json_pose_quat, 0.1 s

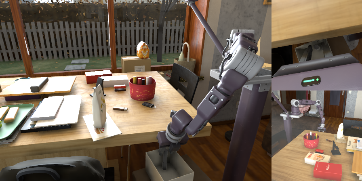R 434 59 665, 0 -45 -89, -100 0 0, 38. Camera 697 666 1211, -19 -91 -37, -98 21 -1
{"arm": {"position": [0.434, 0.059, 0.665], "rotation": [0.165, 0.686, -0.689, 0.164], "gripper": 0.038}}

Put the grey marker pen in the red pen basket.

{"arm": {"position": [0.434, 0.059, 0.664], "rotation": [0.163, 0.686, -0.689, 0.164], "gripper": 0.000}}
